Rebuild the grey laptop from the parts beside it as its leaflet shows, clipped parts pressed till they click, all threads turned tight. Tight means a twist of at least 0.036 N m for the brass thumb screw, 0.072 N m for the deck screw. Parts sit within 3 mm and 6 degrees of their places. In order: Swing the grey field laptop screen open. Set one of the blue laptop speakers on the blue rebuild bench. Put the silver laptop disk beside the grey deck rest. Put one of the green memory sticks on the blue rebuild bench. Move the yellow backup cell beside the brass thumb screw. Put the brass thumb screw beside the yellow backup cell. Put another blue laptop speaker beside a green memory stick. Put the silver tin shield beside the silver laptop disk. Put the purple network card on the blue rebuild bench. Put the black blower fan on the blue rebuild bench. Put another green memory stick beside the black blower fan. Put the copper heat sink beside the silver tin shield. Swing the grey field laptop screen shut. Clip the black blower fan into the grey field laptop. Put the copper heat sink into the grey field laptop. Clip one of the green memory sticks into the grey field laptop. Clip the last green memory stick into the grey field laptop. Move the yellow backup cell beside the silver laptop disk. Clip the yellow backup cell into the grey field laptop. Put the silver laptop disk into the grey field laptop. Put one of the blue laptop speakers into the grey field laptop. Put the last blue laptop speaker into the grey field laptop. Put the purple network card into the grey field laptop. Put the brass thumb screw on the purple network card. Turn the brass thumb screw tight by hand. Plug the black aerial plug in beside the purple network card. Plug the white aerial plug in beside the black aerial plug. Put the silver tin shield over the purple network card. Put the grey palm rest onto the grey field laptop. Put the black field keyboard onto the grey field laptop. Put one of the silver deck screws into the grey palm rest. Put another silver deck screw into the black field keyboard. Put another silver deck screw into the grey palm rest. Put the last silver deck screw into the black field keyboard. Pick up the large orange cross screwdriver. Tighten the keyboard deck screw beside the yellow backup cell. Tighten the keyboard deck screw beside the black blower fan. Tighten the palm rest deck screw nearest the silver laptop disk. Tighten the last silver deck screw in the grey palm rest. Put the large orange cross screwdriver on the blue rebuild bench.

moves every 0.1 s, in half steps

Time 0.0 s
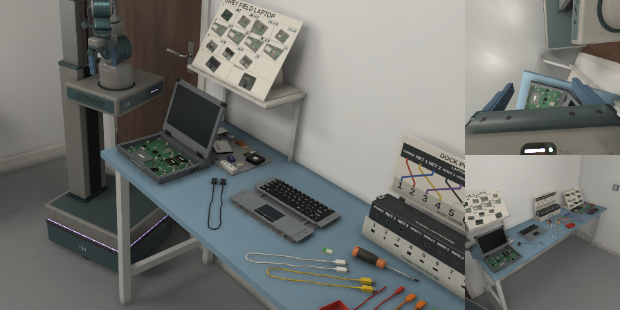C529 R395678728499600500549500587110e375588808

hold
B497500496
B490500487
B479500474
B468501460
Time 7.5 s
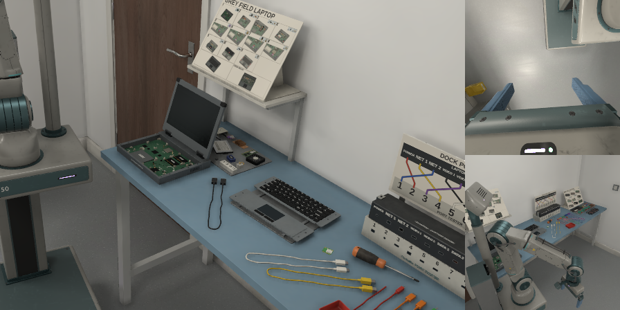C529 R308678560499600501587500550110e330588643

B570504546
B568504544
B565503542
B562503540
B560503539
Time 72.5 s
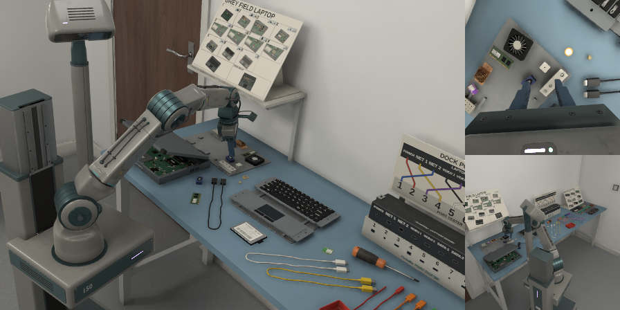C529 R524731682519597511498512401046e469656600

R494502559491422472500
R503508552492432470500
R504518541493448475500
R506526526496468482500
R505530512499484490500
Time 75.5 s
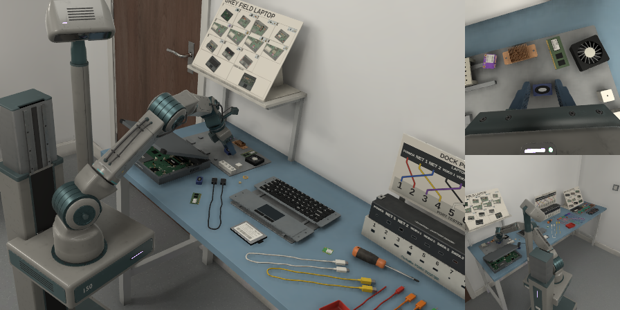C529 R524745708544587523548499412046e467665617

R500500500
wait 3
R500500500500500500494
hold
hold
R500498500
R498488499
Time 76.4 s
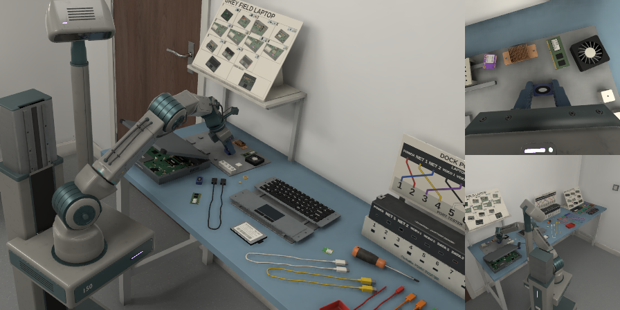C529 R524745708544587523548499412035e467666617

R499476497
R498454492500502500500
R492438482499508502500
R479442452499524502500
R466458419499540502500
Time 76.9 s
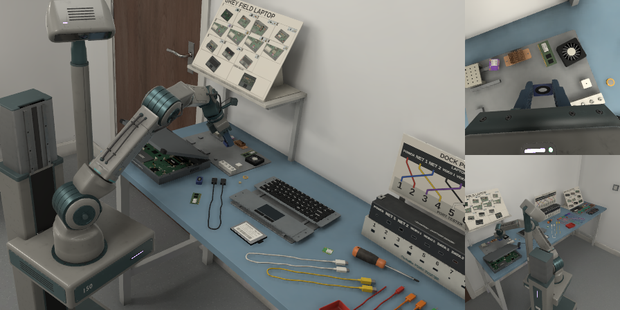C529 R521733701546587518537500407035e463659613

R454476389499554502500
R449488370497564501500
R446494364497568501500
R442494362498570503500
R441494364498570503500
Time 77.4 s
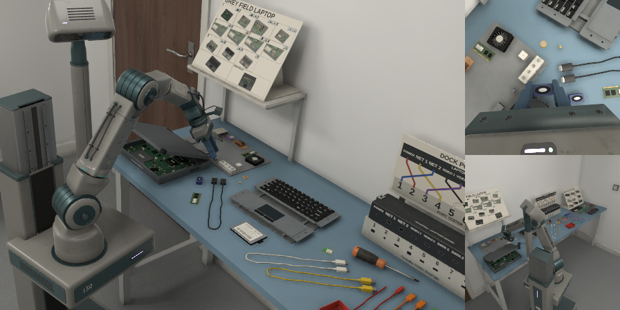C529 R507729667547588490480500402035e447642601

R441494364496568503500
R439494364497566501500
R436496365497564501500
R430502371497554501500
R428508379497542501500
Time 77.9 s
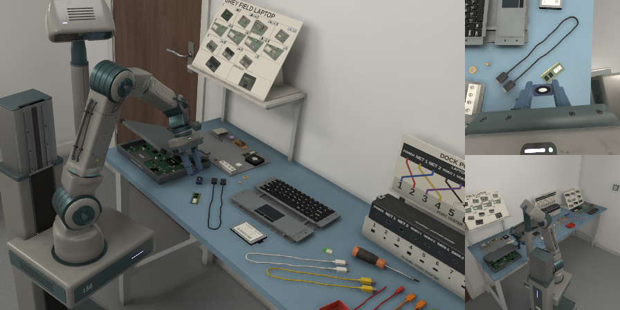C529 R490729632536587466432500427035e432632588

R430516392497530498500
R438524410497520498500
R458538440497512501500
R478550469499506502500
R492556489
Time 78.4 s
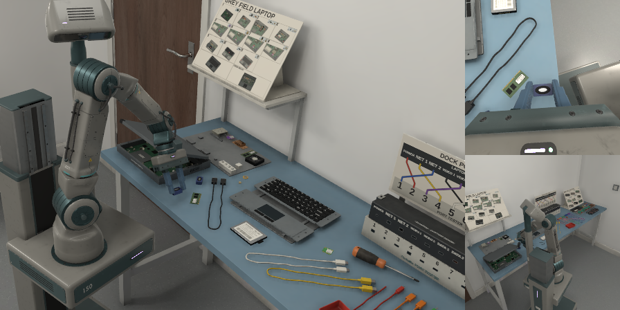C529 R479738615531586461423499436035e424629582

R497554496
R498544499
R500532500
R500518500
R500510500
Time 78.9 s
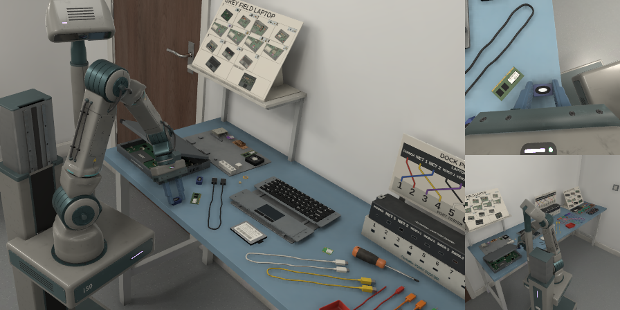C529 R478746615532586461423499436035e430631586

R500508500500500500500
hold
hold
R500504500500500500508
R500500500500500500510
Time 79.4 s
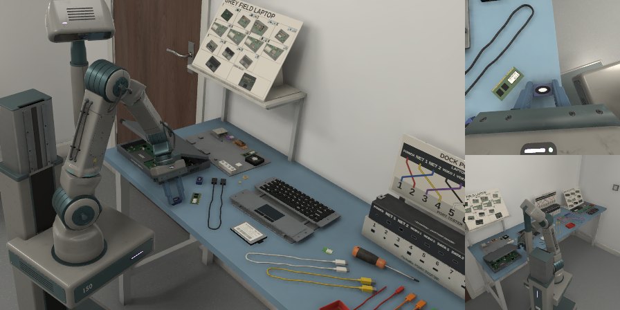C529 R478747615532586460423500436045e430631586

R500500500500500500508
hold
R500490500
R500480500
R500460500
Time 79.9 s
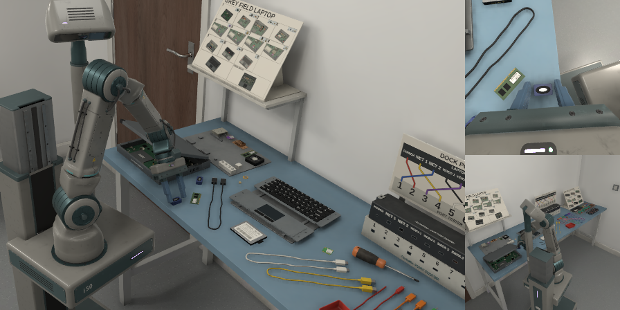C529 R478744615532586460423500436043e428630585

R502444501501500503500
R507436513501496503500
R517438528502490501510
R527452550500484500500
R537468565500478500500
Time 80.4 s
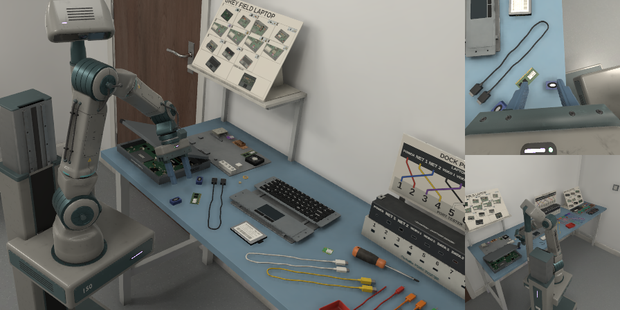C529 R483729623534587464429499430053e423629581

R545480576502474501500
R546482581502474501500
R541486585503472499500e533514535
R535494589503468499500
R527498591505466498500
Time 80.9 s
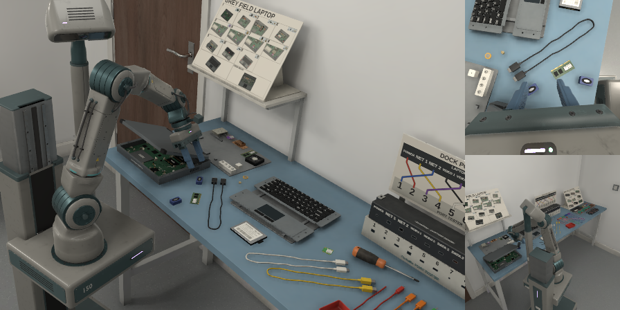C529 R494725645542587475450500414053e432632590

R523504593506466497500
R522506595507464495500
R519506596506464494500
R520506594504464493500
R519506596505464491500
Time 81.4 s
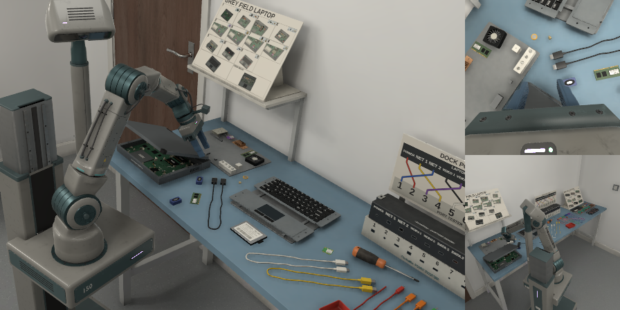C529 R499727670551586494480505402053e440638599

R519504596505464491500
R519504596504464489500
R520504594502466488500
R520504594502466488500
R522504595502466485500
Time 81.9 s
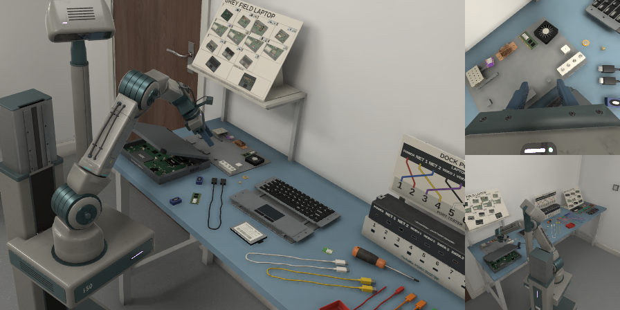C529 R505728696558581513512507401053e447646609

R522504595503466483500
R519504596501468482500
R520502594501470482500
R518502595501470482500
R518502595503472483500
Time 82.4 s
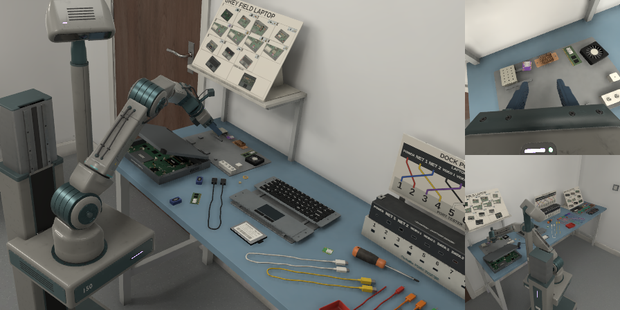C529 R510729721563571530541502409053e451657622

R516500594504476484500
R514500593503478486500
R512502589504480489500
R511508582505482491500
R508522559504486493500
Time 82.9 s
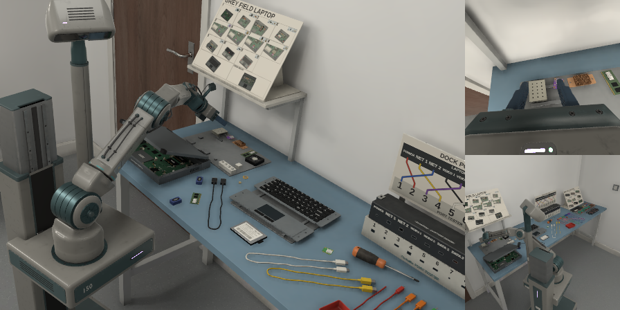C529 R513731745563564543557500418053e454672635

R505534535
R503536515
R500528504501498498500
R500514500
hold
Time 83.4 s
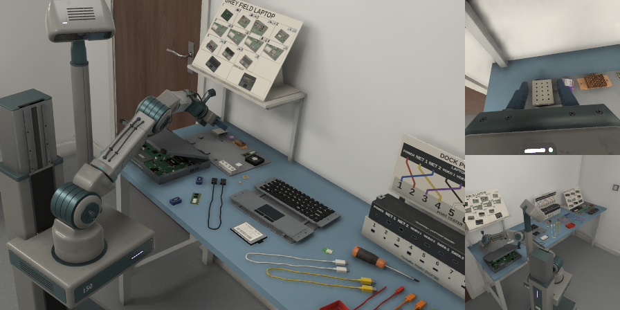C529 R514738748563563545559499419053e454678639

hold
R500510500
R500520500
R501530503499500502500
R501532503
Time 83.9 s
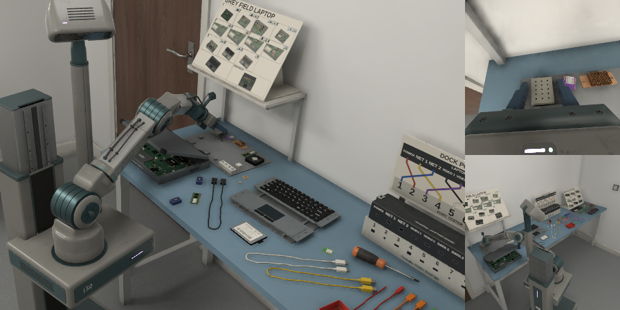C529 R514742748563564545559499419053e454680640

R499526502
R498514499
hold
R500502500500500500480
hold
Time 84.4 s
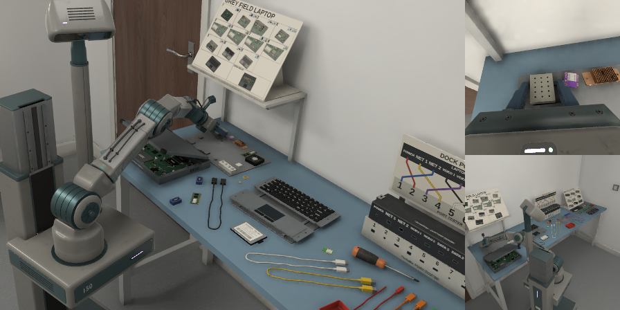C529 R514745748563563545559499419042e454682641

hold
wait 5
R500498500
R500490500
R498478499
R499454497
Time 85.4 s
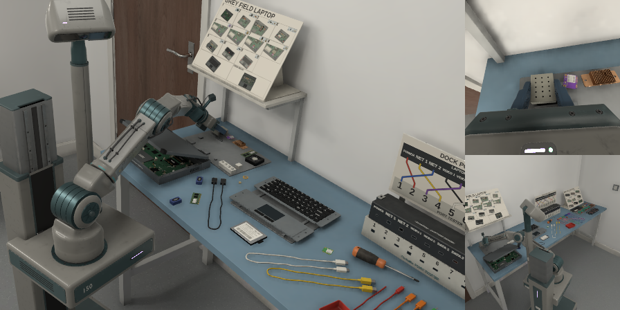C529 R514742748563564545559499419042e454681640

R500436491
R502434469500506500500
R502446439499514502500
R504466408499524502500
R505484381499530502500
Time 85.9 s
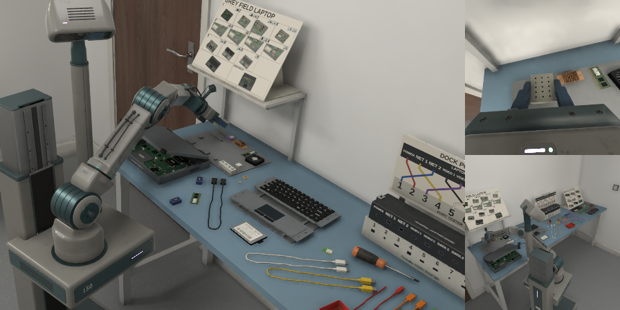C529 R514729733567564537548500412042e452667632

R505496365498534499500
R506500359498534499500
R505502361497534501500
R506502359499536502500
R505500361499536502500
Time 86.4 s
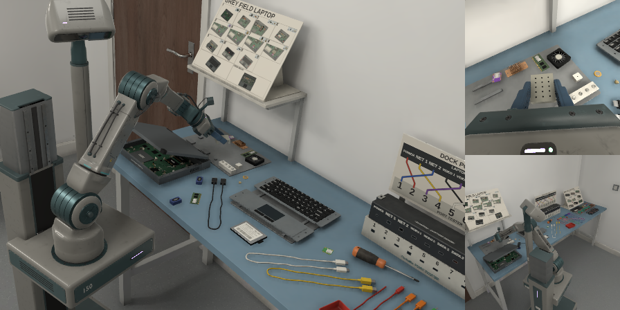C529 R516729696576564515520500402042e445649617

R503500360498536499500
R503502360498536499500
R503502360499536502500
R503500360499534502500
R503500360497534501500
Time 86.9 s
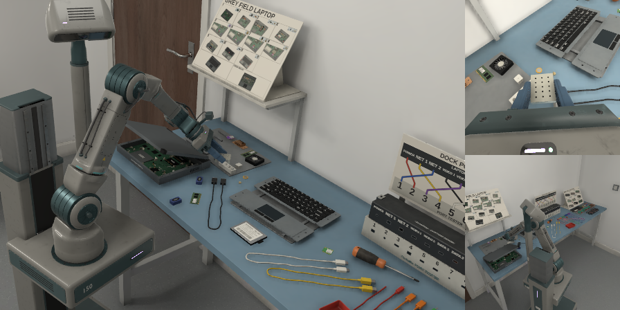C529 R517729659577564491489500401042e439639603

R503502360498536499500
R503502360500536500500
R501500360500534500500
R501500360499534502500
R502500361499534502500
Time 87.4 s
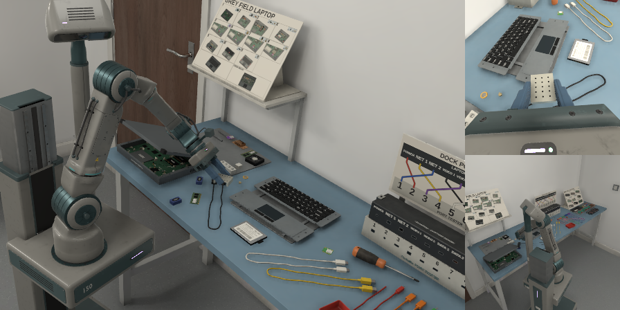C529 R517729622570564468459499409042e434633591

R502500361498536499500
R500500362498536499500
R499500364500534500500
R499500364500534500500
R498502368498532499500
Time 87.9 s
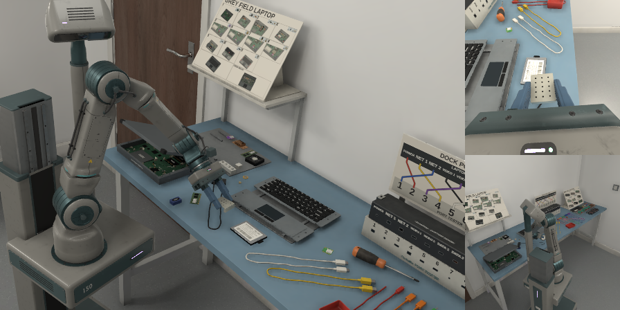C529 R517729585557563447432500426042e431630582

R499510387498528499500
R499520412498522499500
R499534449498512499500
R499546477500506500500
R499552493
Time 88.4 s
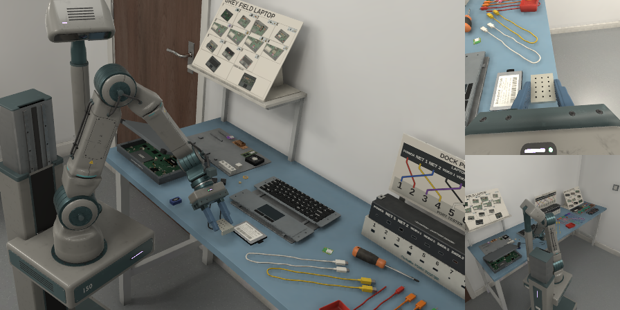C529 R517737569549563440423500437042e436632581

R501550498
R500540500
R499528502
R499518502
R500508500
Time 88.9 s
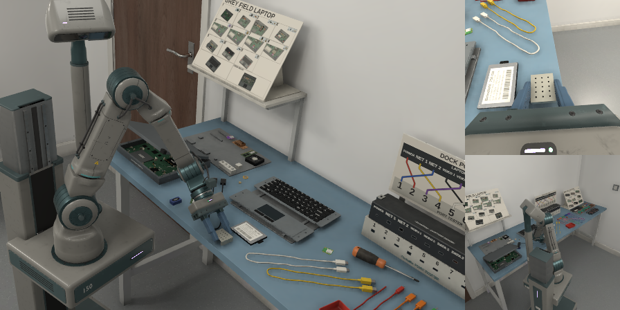C529 R517746569549563440423500436042e443635585

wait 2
R500500500
hold
R500500500498500499508
hold
R501498498500500500510
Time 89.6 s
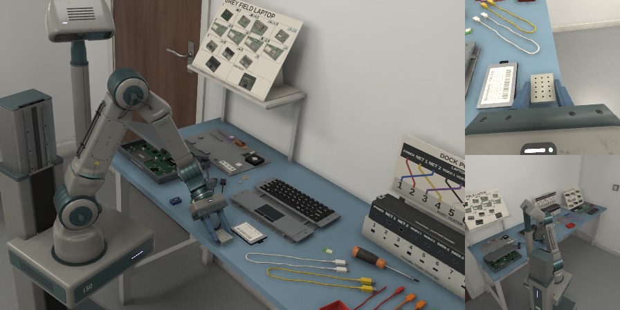C529 R517746569549562439423499436042e444635585

R499498497500500500508
hold
hold
R500498500
R500492500
